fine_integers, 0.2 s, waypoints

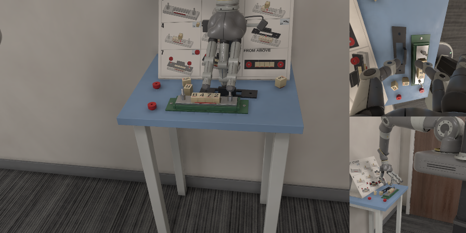R 621 -264 69, -18 -2 -98, -98 -13 18, 36, tips 0 -31 176, 30 124 157, 0 29 178, -30 125 157. Base. Camera -114 -489 477, 72 40 -57, 42 -90 -11
62131,-26352,6943,22611,-19746,-1753,3608,0,-3066,17554,3034,12443,15722,0,2873,17833,-3034,12481,15655,0,0,0

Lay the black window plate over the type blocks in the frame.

62205,-26429,6712,22573,-19805,-1758,3612,0,-3054,17551,3034,12435,15729,0,2884,17827,-3034,12486,15648,8,-1,0
